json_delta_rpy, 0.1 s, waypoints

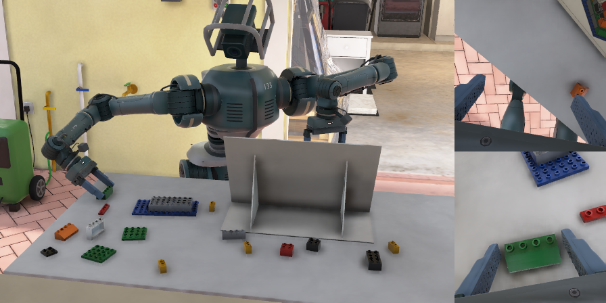R 161 -520 22, 40 67 -62, 86 -52 -1, 78. L 389 138 140, -1 -1 -100, 0 -100 1, 110. Base. Camera 1867 -756 737, -88 34 -33, 36 93 1

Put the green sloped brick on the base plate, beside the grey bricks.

{"right": {"position": {"x": 0.4, "y": -0.6, "z": 22.7}, "rotation": {"roll": -4.2, "pitch": 2.8, "yaw": 0.0}}, "left": {"position": {"x": 0.0, "y": 0.1, "z": -0.2}, "rotation": {"roll": 0.3, "pitch": -0.3, "yaw": 0.0}}, "base": {"forward": 0.1, "left": 0.0, "turn_left": 0.0}}
